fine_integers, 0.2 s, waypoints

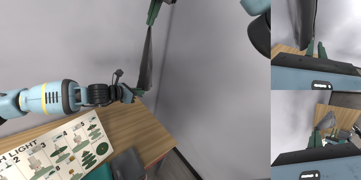R 547 -110 1474, 45 18 -88, -59 -67 -44, 2. L 486 -74 1185, 46 -83 -32, -87 -49 0, 15. Base. Head -6 34. Camera 113 -9 1452, 82 -8 -57, -10 -100 0
54738,-11046,147363,-25444,10356,-5070,154,48610,-7382,118530,18586,-10935,13401,1476,0,0,0,-987,6009

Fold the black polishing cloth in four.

54755,-11053,147342,-25433,10370,-5062,38,49017,-7559,118389,18575,-10935,13410,1476,-4,-4,0,-980,6011
